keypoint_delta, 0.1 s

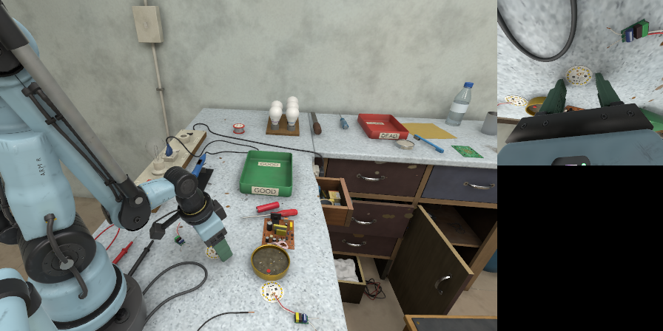R -70 475 434, 25 95 17, -57 0 82, 56. Camera 490, 0 51 86, 100 0 0

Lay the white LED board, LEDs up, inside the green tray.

R499501500495498510509499491
